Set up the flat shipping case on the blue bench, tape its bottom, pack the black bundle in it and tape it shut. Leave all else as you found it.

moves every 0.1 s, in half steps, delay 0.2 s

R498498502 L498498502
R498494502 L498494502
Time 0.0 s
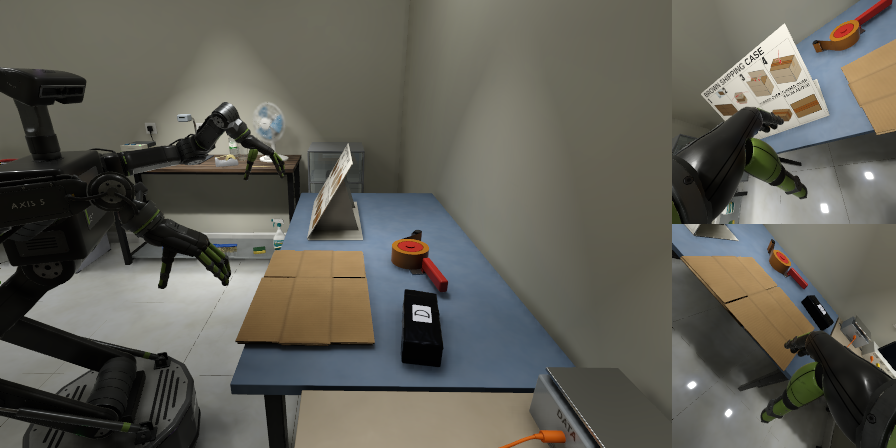C522 R429588405500600501596500529096t515488623i521606624m504606625r487607622l472604602e342540354 L440568540500600500404500472096t515512623i521394624m504394625r487393622l472396602e364554579

R498484502e500486500 L498484502e500486500
R498470500e498470500 L496470502e500472500
R498458500e498462500 L496460502e500462500
R496450502e500462500 L498452502e502458496
R498450502e500462500 L498450502e502456496
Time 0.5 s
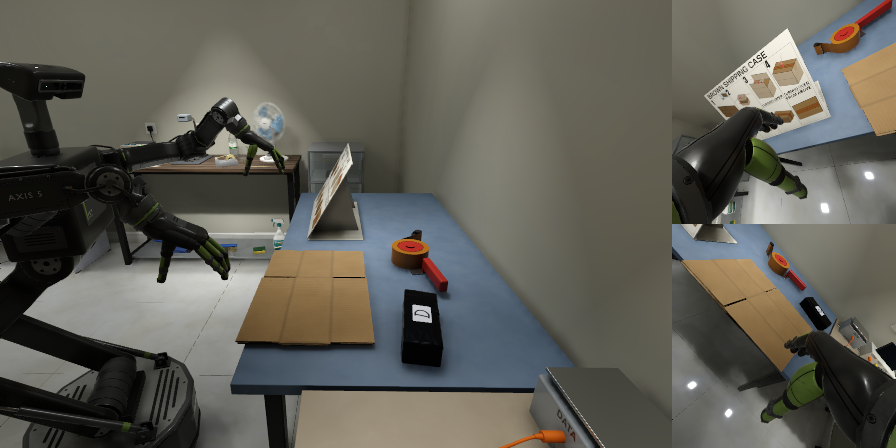C522 R429583404499600501596500528096t515488623i521606624m504606625r487607622l472604602e342534354 L440562540500600500404500472096t515512623i521394624m504394625r487393622l472396602e364548579

R498458502e500464500 L496458500e500462498
R498464502e500466500 L496466500e500466500
R498464502e500466500 L498466500e500466500
R498464500e500468498 L498464502e500466500
R496460500e500464498 L498460502e500464500
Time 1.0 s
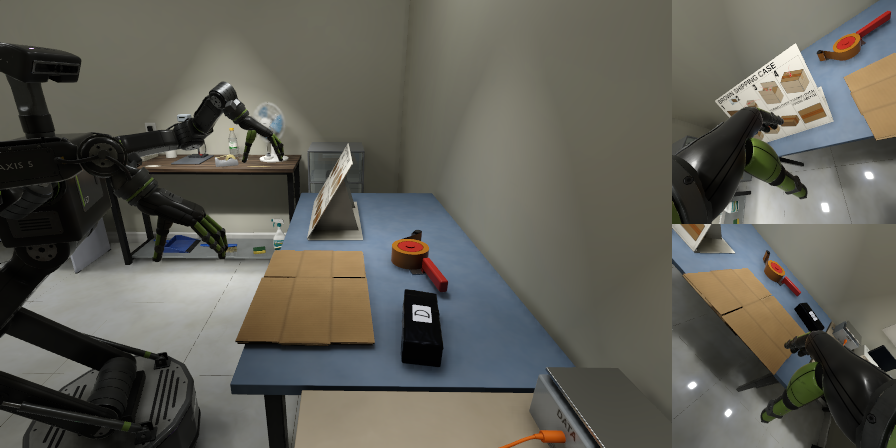C522 R429572405499600501596500528096t515488623i521606624m504606625r487607622l472604602e343524354 L440551540500600500404500472096t515512623i521394624m504394625r487393622l472396602e364538579

R496456502e500456500 L496456502e500458500
R498454502e500456500 L496454502e500456498
R498456502e500460500 L498458502e500460498
R496458502e500462500 L498458500e502462498
R496460502e500462500 L496458500e500460498
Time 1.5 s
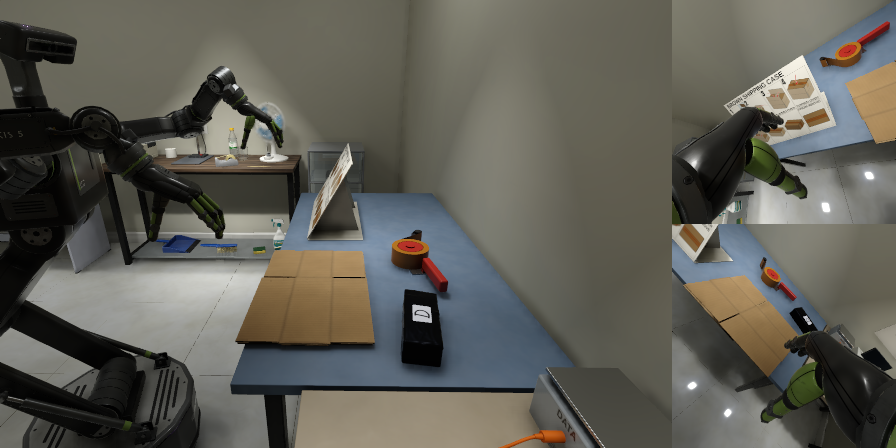C522 R429560405499600501596500529096t515488623i521606624m504606625r487607622l472604602e342513354 L440540540500600500404500472096t515512623i521394624m504394625r487393622l472396602e364527579

R498464502e502464500 L496462502e500464500
R498466502e502464500 L498468502e500468500
R498474502e500464500 L498476502e500472502
R496486500e500480500 L496488502
R496494500 L496496502
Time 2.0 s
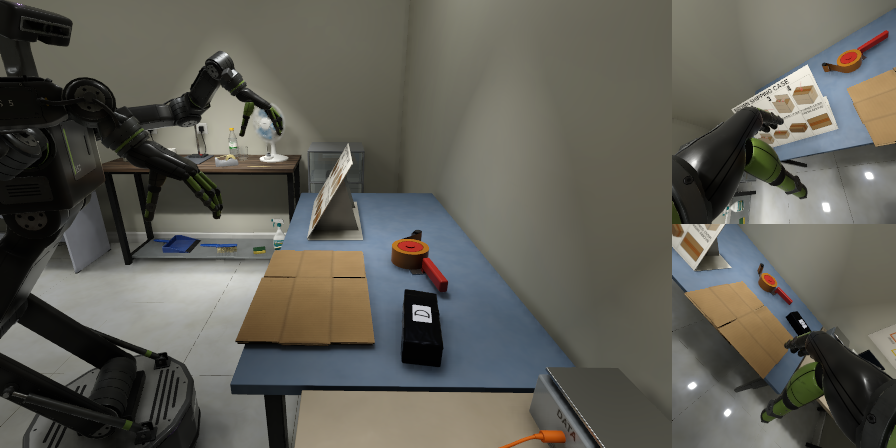C522 R429552405499600501596500529096t515488623i521606624m504606625r487607622l472604602e342503354 L440531540500600500404500472096t515512623i521394624m504394625r487393622l472396602e364517579

hold
hold
R498496502
hold
B503495496
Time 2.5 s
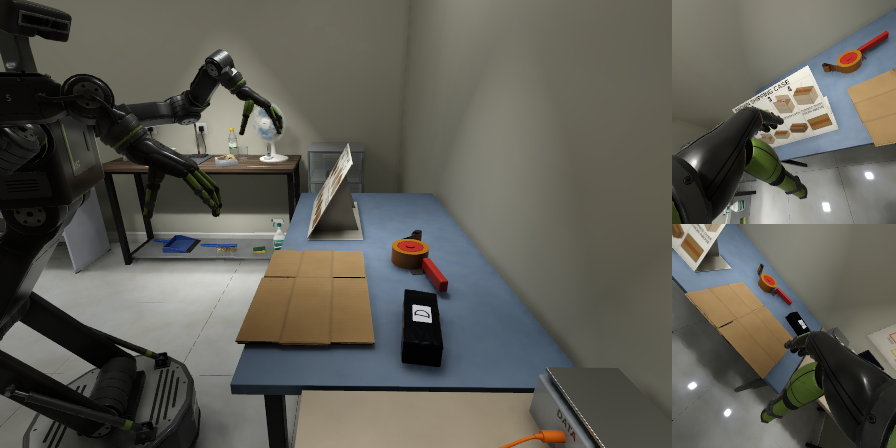C522 R429551405499600501596500529096t515488623i521606624m504606625r487607622l472604602e342503354 L440531540500600500404500472096t515512623i521394624m504394625r487393622l472396602e364517579

B509486488
B516476480
B521467472
B526458465
B530451460
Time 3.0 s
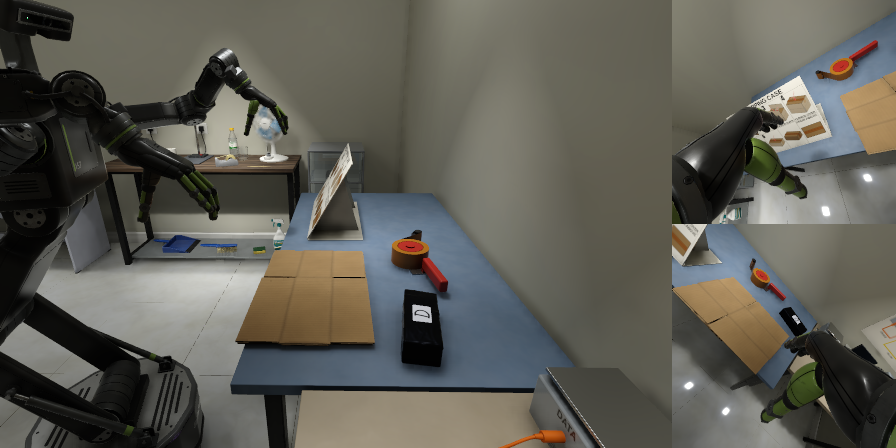C522 R432551391500600500597500523096t515488623i521606624m504606625r487607622l472604602e344503344 L451531526500600499403500478096t515512623i521394624m504394625r487393622l472396602e378517568

B532448457
B533446455
R494496501 B532446455
B531449457
B529453460
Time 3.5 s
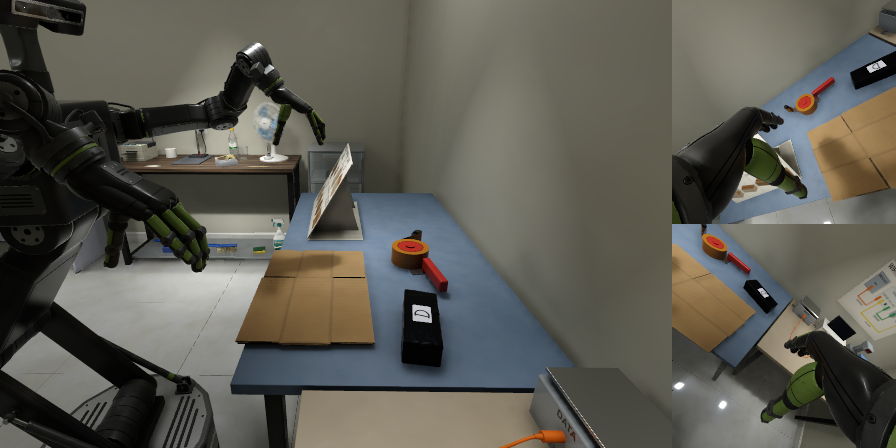C522 R441552347499600501600500507096t515488623i521606624m504606625r487607622l472604602e345502317 L481531477500600500400500494096t515512623i521394624m504394625r487393622l472396602e415517532

B525460467
B520468474
B514478481
B507489489
hold
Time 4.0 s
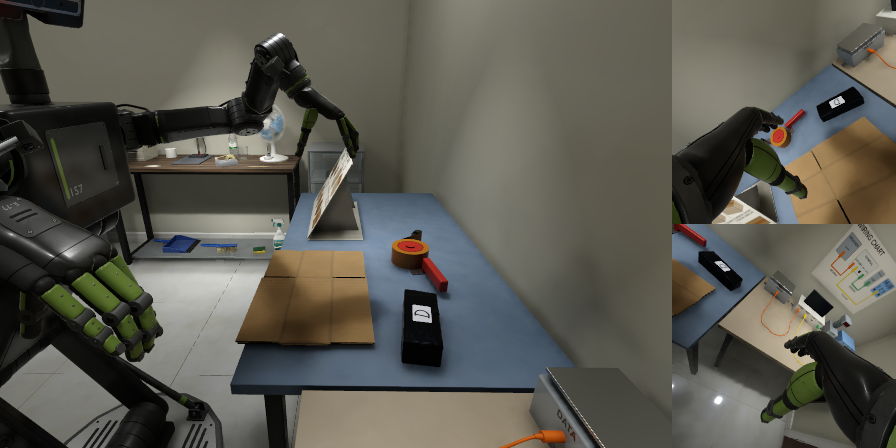C522 R442552315500600501600500495096t515488623i521606624m504606625r487607622l472604602e342502297 L497531440500600500400500505096t515512623i521394624m504394625r487393622l472396602e437517503

hold
hold
hold
hold
hold
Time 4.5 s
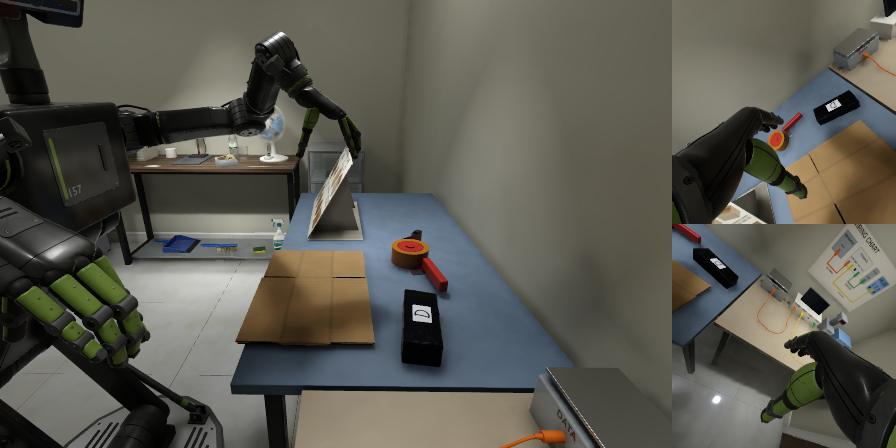C522 R441551316500600501600500495096t515488623i521606624m504606625r487607622l472604602e342503296 L497531440500600500400500506096t515512623i521394624m504394625r487393622l472396602e438517501

hold
hold
R498496505 L498498505 E502502
E519516
E548541
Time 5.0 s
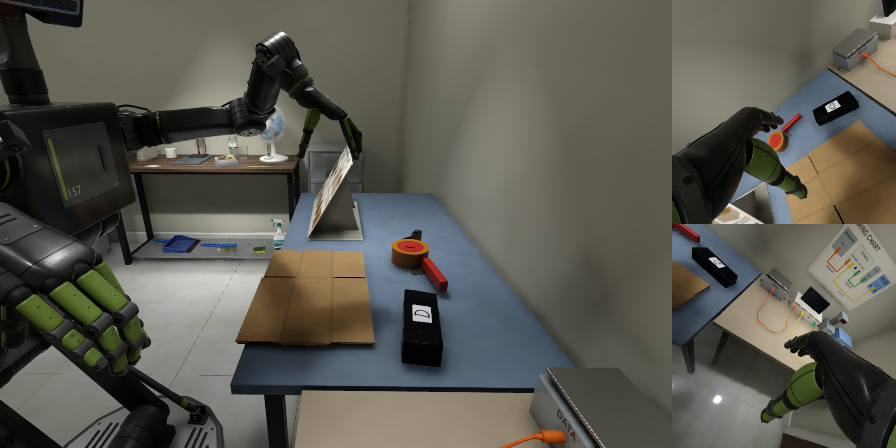C522 R441551315500600501600500495096t515488623i521606624m504606625r487607622l472604602e342503296 L497531439500600500400500506096t515512623i521394624m504394625r487393622l472396602e439517501

E578565
E593579
E587574
E561552
hold
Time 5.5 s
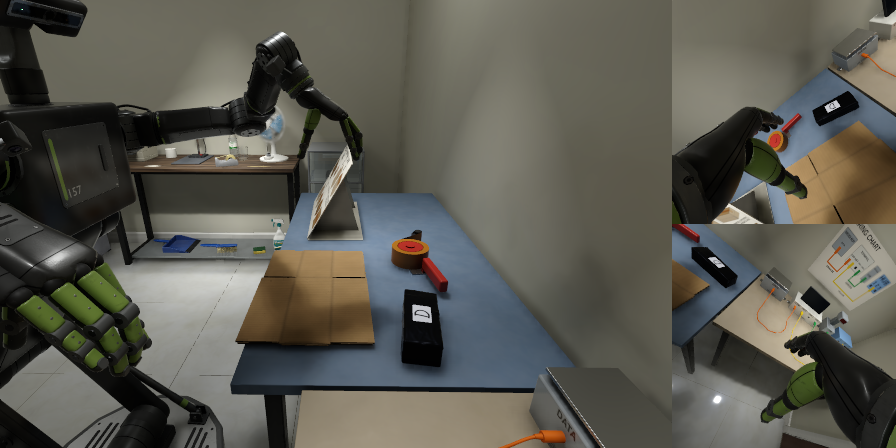C522 R441552315500600501600500495096t515488623i521606624m504606625r487607622l472604602e343503296 L497531439500600500400500506096t515512623i521394624m504394625r487393622l472396602e439517501

hold
hold
hold
hold
hold
hold
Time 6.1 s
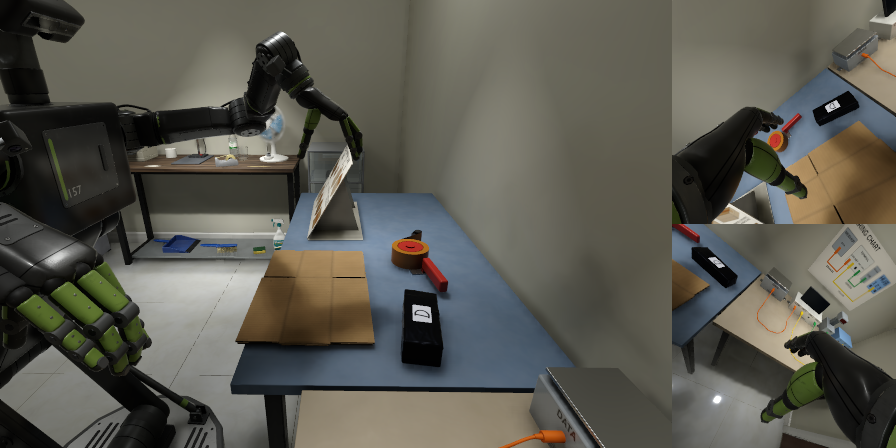C522 R441551315500600501600500495096t515488623i521606624m504606625r487607622l472604602e342503296 L497531439500600500400500506096t515512623i521394624m504394625r487393622l472396602e439517501

Lt511493502i500495498m500498500
Lt543468499i502485493m500490498r499495498l499499499
Lt559437483i504470481m500476494r498486495l496494496
Lt543416463i505472479m500462483r497473485l492487490
Lt498416454i504478479m500467480r496471481l491485487
Lt482447469i502490489m500484488l493488488
Lm501492492r498490491
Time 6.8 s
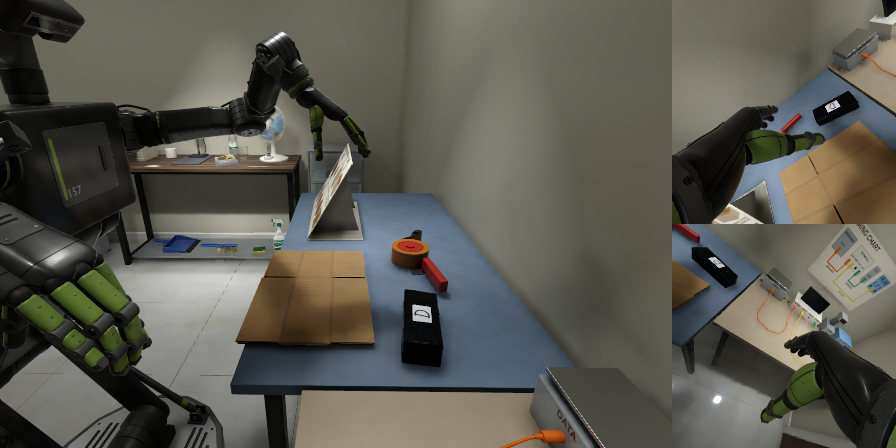C522 R441551315500600501600500495096t515488623i521606624m504606625r487607622l472604602e342503296 L497531439500600500400500506059t581436598i525364606m504360614r485371611l466388597e439517501

Lt489493497r499496495l497496495
Lt493496498m500497497l498497496
Rt511507502i500505498m500502500 Ll499497496
Rt543533499i502515493m500510498r499506498l499501499
Rt559563483i504530481m500524494r498514495l496506496
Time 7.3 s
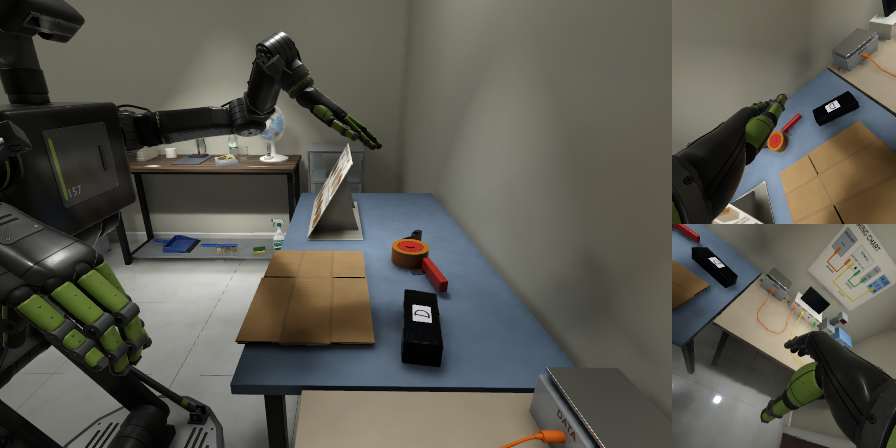C522 R441551315500600501600500495096t515488623i521606624m504606625r487607622l472604602e342503296 L497531439500600500400500506029t556397575i526360601m504347602r482356598l461381590e439517501

Rt543584463i505528479m500538483r497527485l492513490
Rt498584454i504522479m500533480r496529481l491515487
Rt482553469i502510489m501515489r497520485l493512488
Rm501508492r498509491
Rt488507497r499504495l497504495
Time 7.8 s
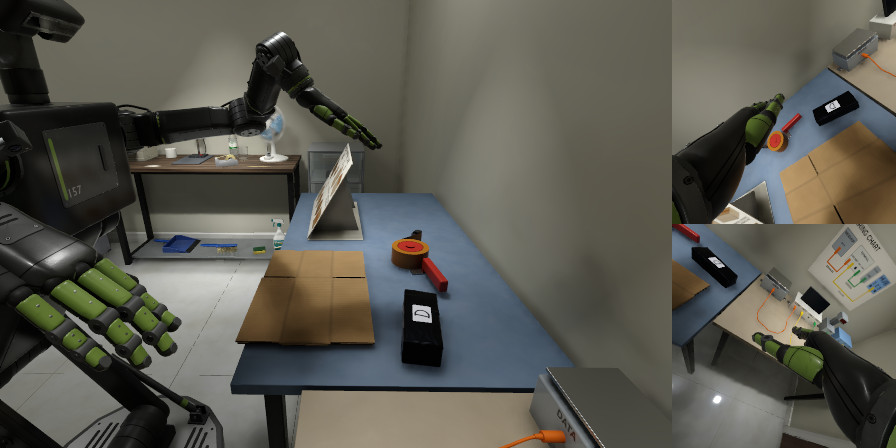C522 R441551315500600501600500495039t573590582i526639602m504648607r483639604l464616593e342503296 L497531439500600500400500506028t555396574i526360601m504346602r482356597l461381590e439517501

Rt494504498l498503496
R506502515507506505500l499503496 L494508513495492503500
R518508529514514512500 L492520525491484509500
R525514536516516515500e574600477 L495528532488480510500
R523516534518518515500t501500500e587656483 L495530532486478510500
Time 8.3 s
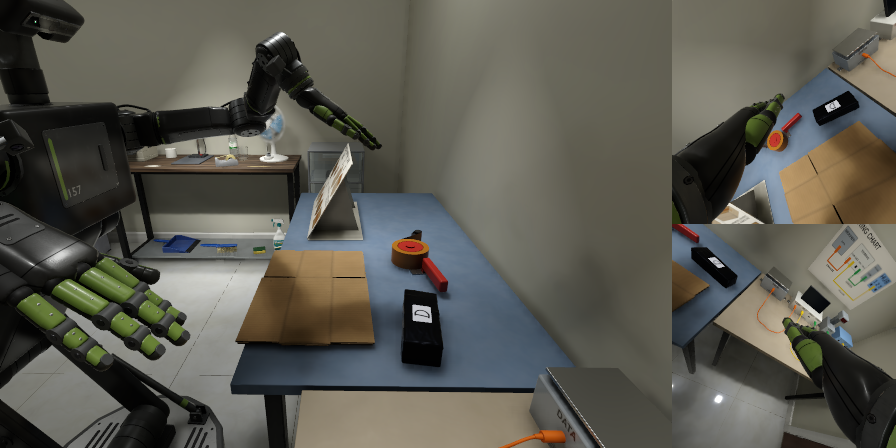C522 R442552317497600505600503491028t556604574i526640601m505653602r482645597l461619590e348508294 L496532440498600498400498502028t555396574i526360601m504346602r482356597l461381590e438519503

R520516531520520515500e593658502 L493530533486476510500
R521512533520520515500t499500500e588612517 L491526533486478510500
R522516542520518517500t497501500 L490532537486476512500
R529518551523522520500t496501500 L489536545484470514500l499497497
R536522558529528522500t499500500 L488548551479466517500
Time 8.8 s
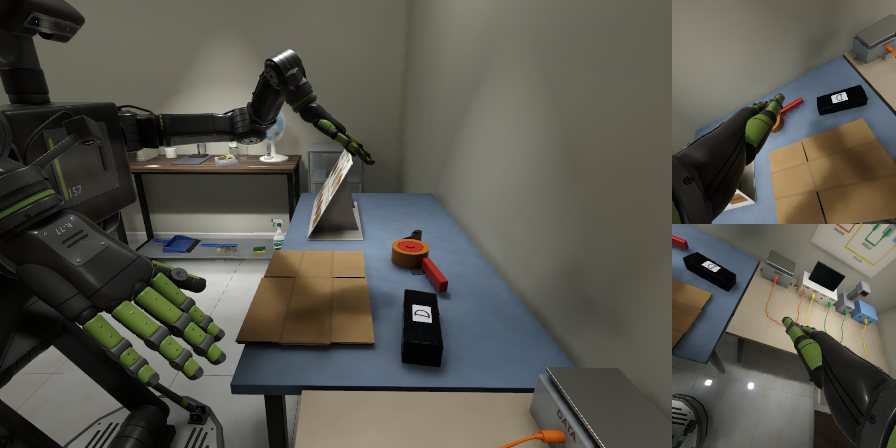C522 R449557327485596525595521476029t557603574i526640601m505653602r482645597l461619590e370540295 L495541448490598484403487482028t555396574i526360601m504346602r482356597l461380589e436525510

R540524558529530524500 L488550553477464517500
R538526558531528525500 L488550551479462517500l499498497
R536528558531528523500e547516525 L486548551479464519500
R534528556531530523500e539514524 L486548551479464519500l500498497
R536526556531532525500e542522530 L486550553479464517500
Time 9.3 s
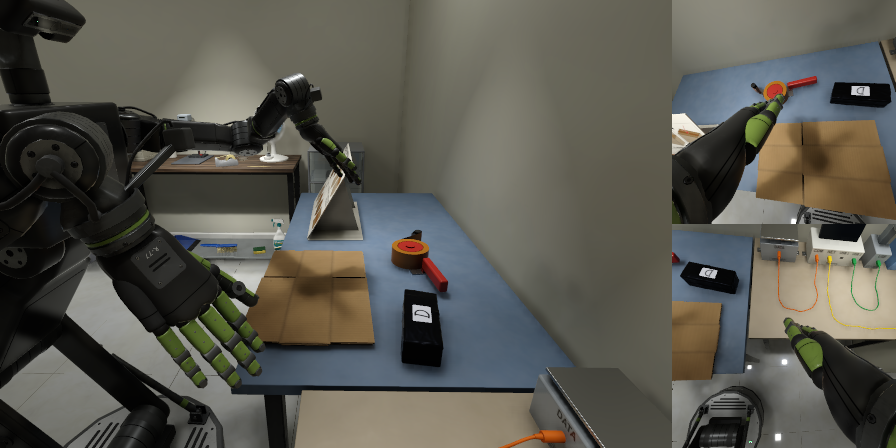C522 R459563343475580555579550463028t555604574i526640601m505653602r482645597l461619590e388549303 L492554460484591461417466456028t555396574i526359601m504346602r482356597l460378587e430536520

R536526558531530525500 L486550553479464517500
R536528560531530523500 L486552553479462517500
R536530560531530523500 L486550551479464517500
R534528560531530525500 L486550551479464517500e463522533
R534528560531530525500l499503497 L486550551479464519500
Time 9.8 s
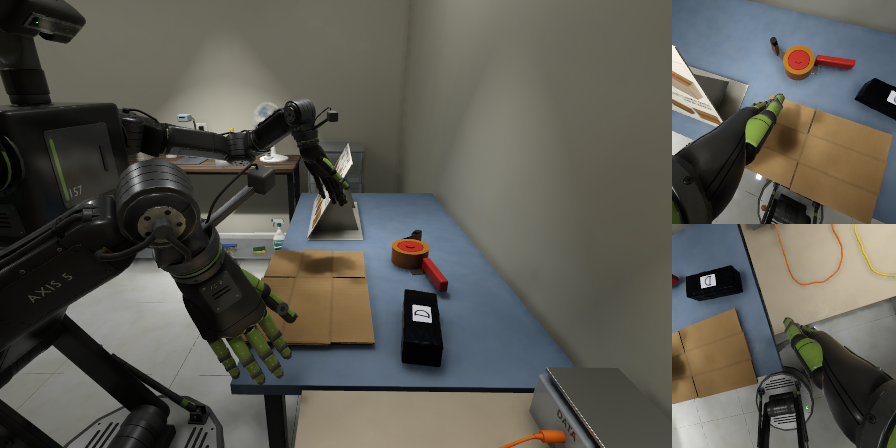C522 R469571360479554581553576463028t555604574i526640601m505653602r482645597l461619589e398557312 L489568474488578438443443440028t555396574i526359601m504346602r482356597l461379587e420546530

R532528559531530523500 L485550548479464517500
R534530560533532523500 L483552548479462517500
R534528560531532525500l499502497 L485550548477462517500
R527524552527526522500 L488544543482468515500
R514512530517514511500l500502497 L491524523491482509500
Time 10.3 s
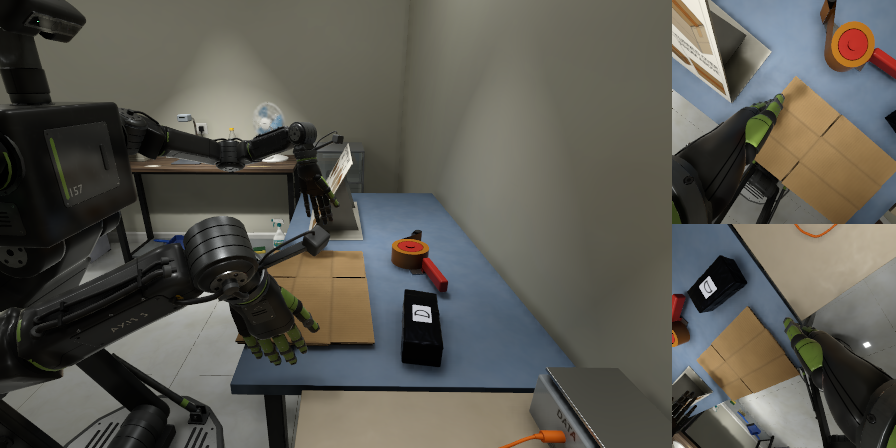C522 R480578377496524597523595478028t555604574i526641601m505653602r482645597l460622587e403566323 L486582487501562422476424439028t555396574i526359601m504346602r482356597l461378587e409552539

R503502507
R499498496500502500500 L498496498
L498496498
hold
hold
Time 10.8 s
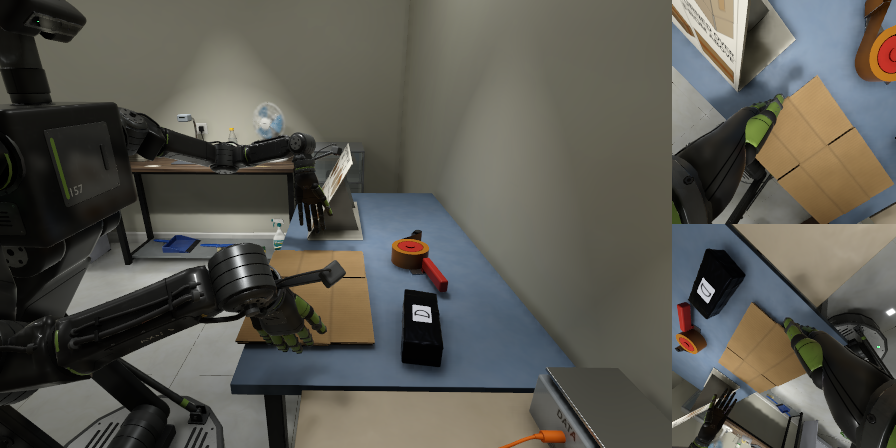C522 R483580383504514599513598486028t555604574i526641601m505653602r482645597l461621587e403568326 L485586491507557418488419443028t555396574i526359601m504346602r482356597l461378587e406553540

hold
R496496499 L496496497
hold
R496496499
hold
hold
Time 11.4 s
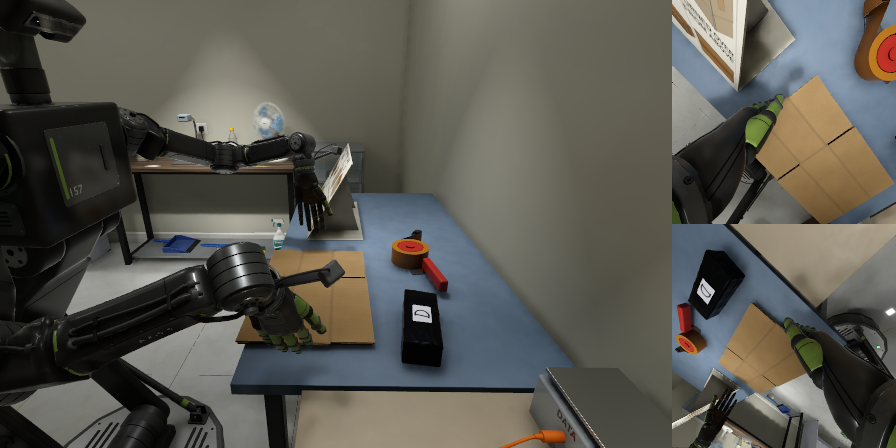C522 R483580383504514599513598486028t555604574i526641601m505653602r482645597l461622587e403568326 L485586491507557418487419443028t555396574i526359600m504346602r482356597l461378587e406553540

R504532503500498500500 L498528500498500502500
R507562505 L500556500496500501500
R505558505500498500500 L500554500496500499500
R500536502 L498534500
R498526500 L496524499
R496522499 L496520497l499498497
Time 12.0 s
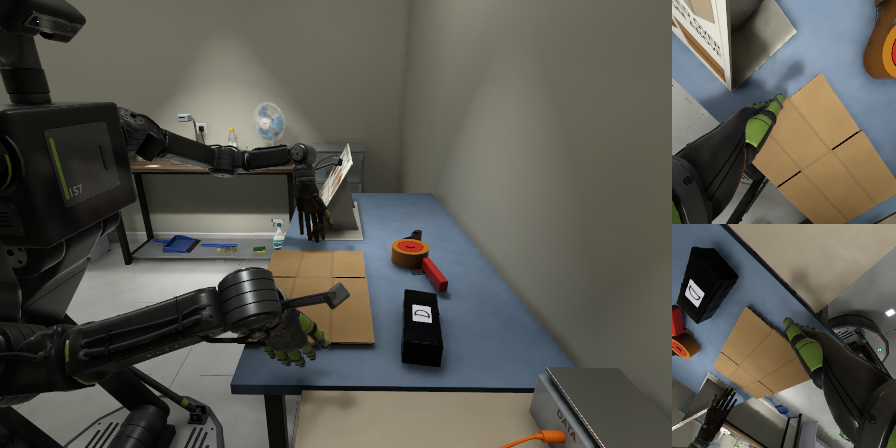C522 R484590384502514599513598486028t555604574i526641601m505653602r482645597l461622587e403571328 L485596491507555417488418445028t555396574i526359600m504346602r482356597l461378587e405557539

R498512498 L498512498
R498504498
R498502500500500500500m499502498
Rm499502497
L498500498
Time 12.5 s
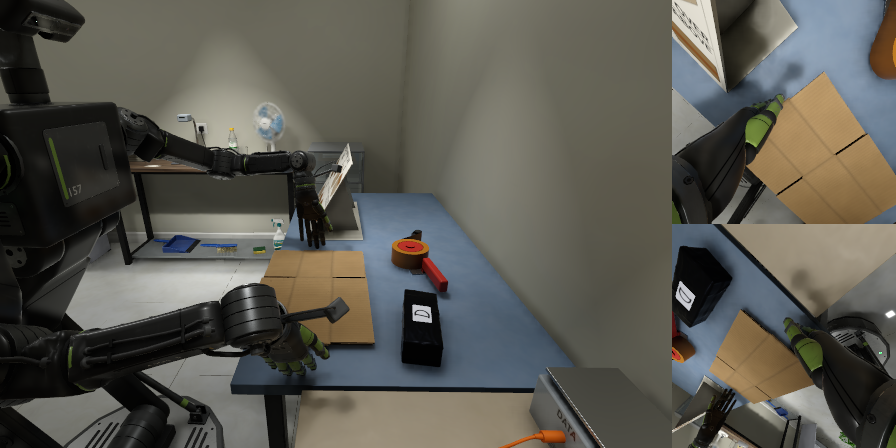C522 R484594384502514599514598485028t555604574i526641600m505652604r482645597l461622587e403572329 L485600491507556417487418444028t555396574i526359600m504347602r482356597l460378587e405558539

R498498500 L498496488492500501500m501500499
R498494502m499503497 L495492477484502502500
Rm499503496 L496488471478504501500
R498494498 L495488469474504500500
Rm499502498 L495488467472504500500m500500501
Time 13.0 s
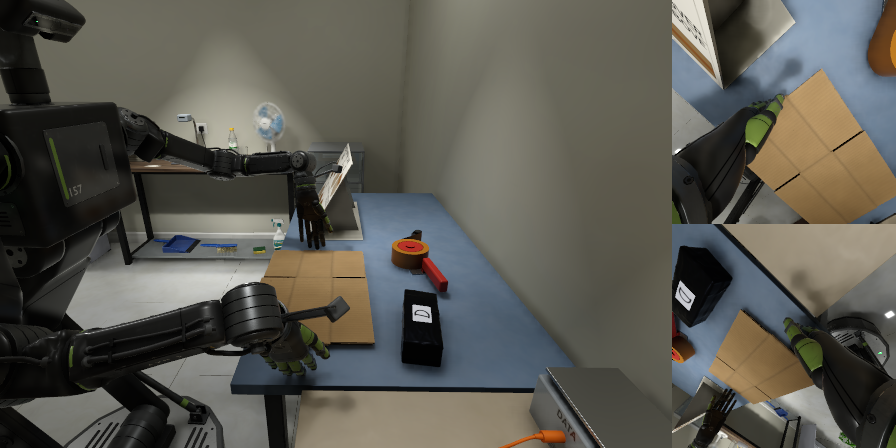C522 R484594384502515599514598485028t555604574i526641600m504653602r482645597l461622587e403572329 L485598488506550414488415449029t555396574i526359600m505346600r482356597l460378587e405559538

Rm500501500l499502497 L495488469472504500500m500500501
R498496500m500500501 L497494481480502501500m499501502
Rm501499501 L497498491m499503504
R498498500
Lm499503503
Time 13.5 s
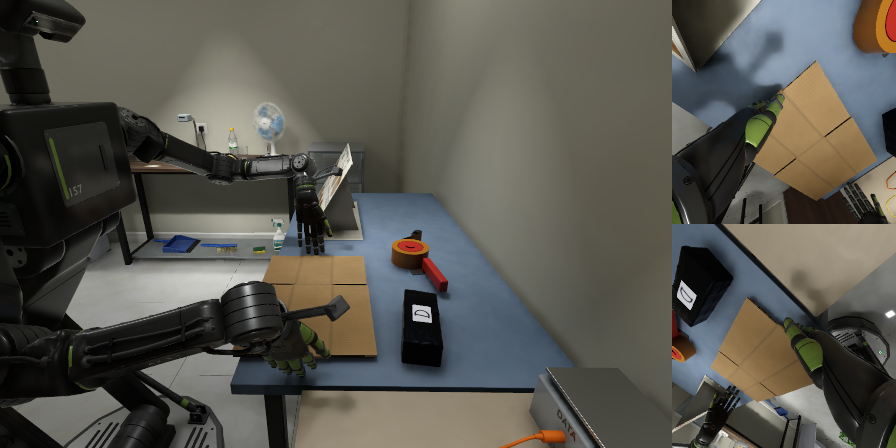C522 R484593384502514599514598485029t555604574i526641600m504655601r482645597l460622587e403572329 L485595482504533406487407466029t555396574i526359600m505345600r482356597l460378587e404561537

Lm499502502
R498498502 L496498497494502499500m499501501
R498498516 L495494505484502500500
R498498526 L493492509474504500500
R497496520 L495492495472504500500
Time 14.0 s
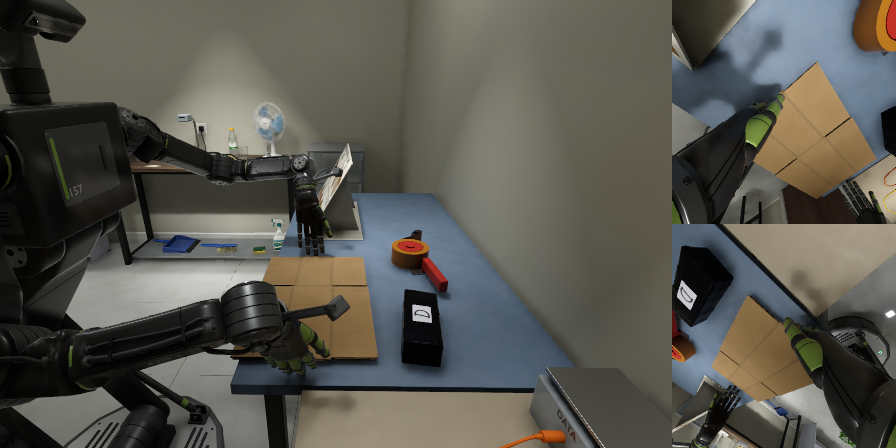C522 R484593384502514599514598485029t555604574i526641600m505654601r482645597l460622587e403572329 L484595481503531405486406469028t555396574i526359600m504347603r482356597l460378587e403562537

R499492510 L497494477476502500500e501512492
R499482506m500499501 L496496471480502501500m499500500
R499470508498498500500 L496502473482504501500m499503503
R498462514496500499500m499494508 L497506477484504502500
R499460520494500499500m499492511 L497508481486502502500m499505506l500498498
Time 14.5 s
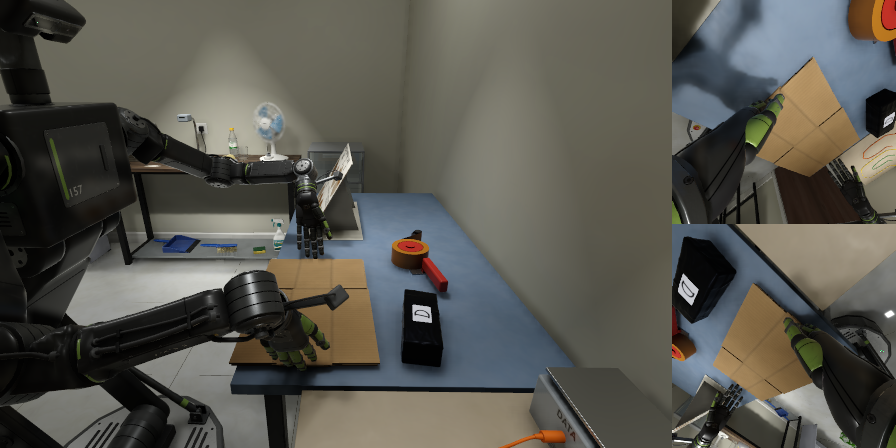C522 R484591388503516599514598484031t555604574i526641600m505659594r482646597l460622587e404571330 L484593480502513401486402487030t555396574i526359600m505343598r482356597l460378586e403564536

R500464524490500501500r501498502 L495508481m500505505
R500464526488502500500r501498503 L493510479m500507508
R498458526486502500500m500490512r500499501 L494510475i500500499m500508509l500498498
R498454524482502499500m500489514 L494508471m499509511
R501446522476502500500m501488514r500500499 L494508459m499509511
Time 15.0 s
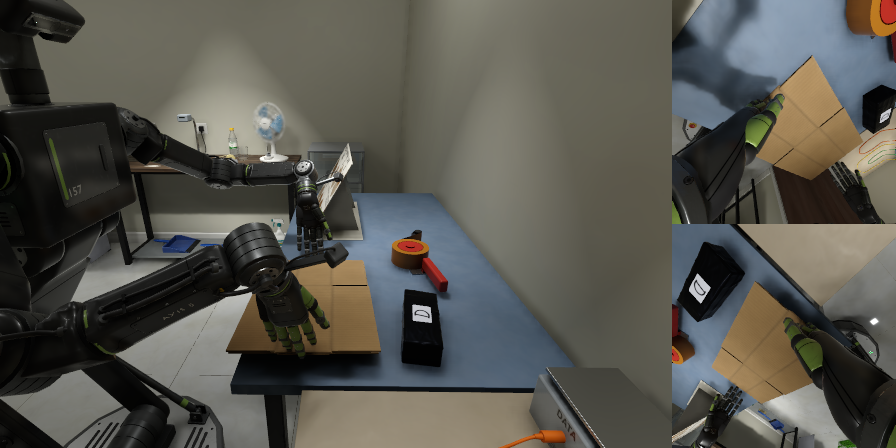C522 R484582391504530595513594470032t555604574i527641600m504660593r483645598l460622587e409566330 L484593479502511401486402489030t555396574i526359600m504343597r482356597l460376584e403565535

R500442524474504500500r500501499 L494506447i500496495m499509511
R499446532474504500500m500488514 L494506434m499507508
R498454538476502500500m500487515 L493508426m499508510
R499458544480502501500m499485517e538450528 L492508416484504502500m498510511
R501468551486502500500m499483519l500502498e533448523 L491512410480504501500i501497496m498515517
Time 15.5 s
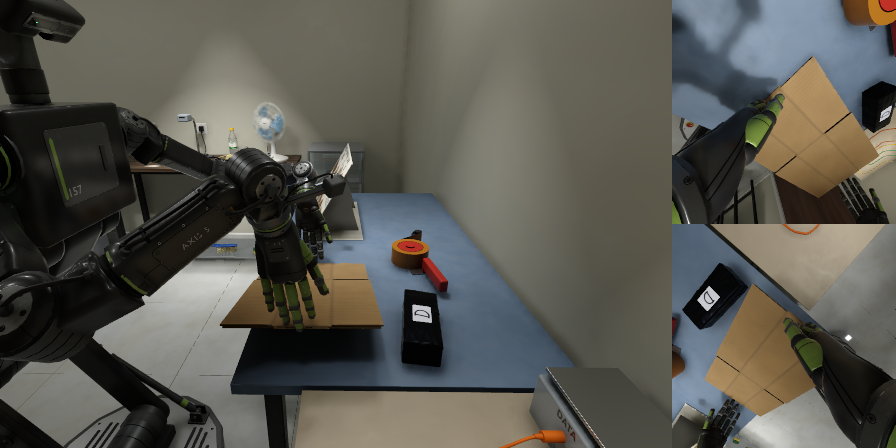C522 R484569395508556583512582444032t555604574i527641600m505661592r482645597l460622586e420554335 L484592471502513401485402487031t555396574i526360601m505341595r482356597l460376584e405566533

R503480563494500501500m499481522e528454526 L491516412469506503500m498514519
R503490575500498500500m499478526e527470536 L492518420457508504500
R504504488502500500500m498474532l500501498e493506491 L504502499500500500500m498523534r500501501
Ri500500499m498481521e482518473 L506502511m499523531r501501502
Rm500505496l500499500 Lm501507507
